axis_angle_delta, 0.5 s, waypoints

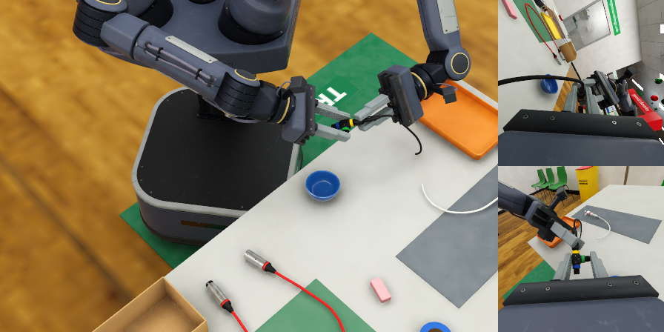R 437 384 122, -16 87 -47, 99 12 -11, 35. L 423 423 130, 72 -69 -6, -30 -39 87, 14. Camera 1423 429 1284, -59 -14 -79, -18 98 -4

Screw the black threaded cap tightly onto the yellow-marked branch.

right position: 0.0 0.0 -0.2; rotation: -0.87 0.48 0.06 0.3; gripper: 1.9
left position: 0.1 -0.1 0.0; rotation: -0.09 0.91 0.41 2.3; gripper: 2.5
